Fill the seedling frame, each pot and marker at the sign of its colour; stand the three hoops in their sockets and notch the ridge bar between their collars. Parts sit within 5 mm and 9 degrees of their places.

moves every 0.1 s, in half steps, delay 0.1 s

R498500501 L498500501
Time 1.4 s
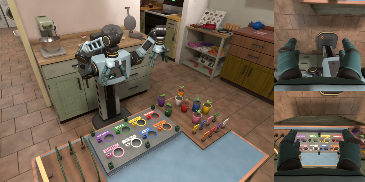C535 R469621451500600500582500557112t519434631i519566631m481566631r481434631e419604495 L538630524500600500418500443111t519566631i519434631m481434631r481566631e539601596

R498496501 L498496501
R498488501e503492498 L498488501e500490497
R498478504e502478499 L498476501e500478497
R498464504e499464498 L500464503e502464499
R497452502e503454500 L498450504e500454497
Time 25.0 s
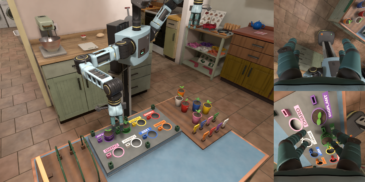C535 R481655401500600500478500598065t518459631i519540631m481541631r481459631e429604458 L602574561500600500454500411111t519566631i519434631m481434631r481566631e569545625

R644482546500524500500
R644490546499526498500
R644494546499528498500
R644498546500528497500
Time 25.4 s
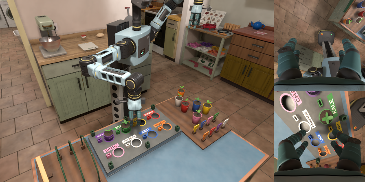C535 R501653407499600500490500599065t518459631i519540631m481541631r481459631e437602451 L602574561500600500454500411111t519566631i519434631m481434631r481566631e569545625

R646498545502530499500
R646500545502530499500
R647500547499530498500
R646500548499530498500
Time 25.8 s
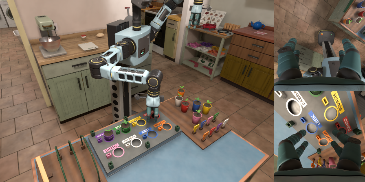C535 R523653413499600500506500600065t518459631i519540631m481541631r481459631e451601443 L602574561500600500454500411111t519566631i519434631m481434631r481566631e569545626

R646498548499528498500e623490475
R644498546499528498500e628486486
R644500546499528498500
R645500543499528498500
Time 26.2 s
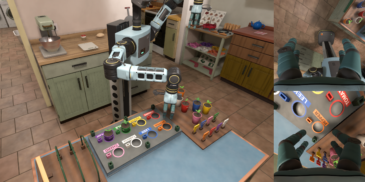C535 R549654421499600500523500597065t518459631i519540631m481541631r481459631e475599438 L602574561500600500454500411111t519566631i519434631m481434631r481566631e569545626

R646500545499526498500
R646502545499526498500
R644506546499524498500
R640512544499522498500
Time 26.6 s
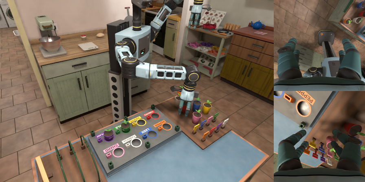C535 R569654426499600500535500594065t518459631i519540631m481541631r481459631e492599440 L602574561500600500454500411111t519566631i519434631m481434631r481566631e569545626

R621520538499518498500
R598526530498512497500
R561522520498508497500
hold
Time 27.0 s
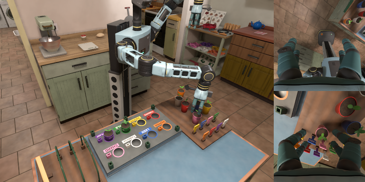C535 R589657432499600501544500590065t518459631i519540631m481541631r481459631e513600448 L602574562500600500454500411111t519566631i519434631m481434631r481566631e569545626

hold
hold
hold
hold
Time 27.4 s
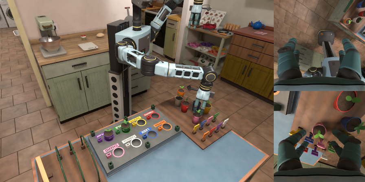C535 R591658433500600500545500589065t518459631i519540631m481541631r481459631e516601451 L602574562500600500454500411111t519566631i519434631m481434631r481566631e569545626

R497520500t500506500i500495500m500495500r500505500
R497542500
R497562500i500495500r500505500
R497570500t500505500i500495500m500495500r500505500
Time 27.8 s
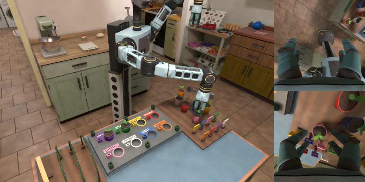C535 R591663433500600500545500589056t518464631i519536631m481537631r481463631e517603451 L602574562500600500454500411111t519566631i519434631m481434631r481566631e569545626

R498562501t500505500i500495500m500495500r500505500
R498550501t500505500i500495500m500495500r500505500
R497530502t500505500i500495500m500495500r500505500
Rt500504500i500495500m500495500r500505500
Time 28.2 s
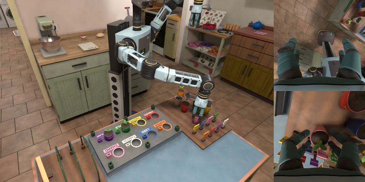C535 R591672432500600500545500589045t518470631i519531631m481532631r481469631e518607452 L602574562500600500454500411111t519566631i519434631m481434631r481566631e569545626

R497504502t500504500i500495500m500495500r500505500
Rt500504500i500495500m500494500r500505500
Rt500504500i500495500m500494500r500505500
Rt500504500i500495500m500494499r500505500
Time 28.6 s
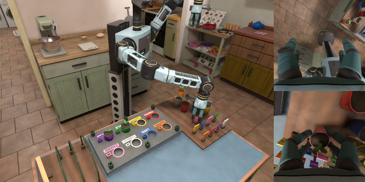C535 R591673432500600500545500589036t518474631i519527631m481527631r481473631e517607452 L602574562500600500454500411111t519566631i519434631m481434631r481566631e569545626

R498494501t500499500i500499500m500497500r500505500
R496472501t500501500i500497499m500496499r500503499
R488446497t500505499i500492498m500491498r500507498
R467420485500504500500t500507498i500490497m500489497r500509497
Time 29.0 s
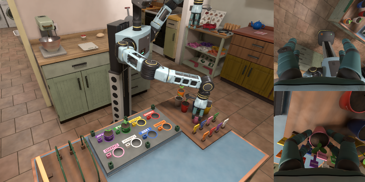C535 R591672432500600500545500589034t518475631i519525631m481525631r481475631e517607452 L602574562500600500454500411111t519566631i519434631m481434631r481566631e569545626

R439408470500506500500
R411416456500510500500t500506498i500490497m500489497r500510497
R389434445500512500500t500507498i500489497m500488496r500511497
R376454437500514500500t500508498i500488497m500487496r500513496
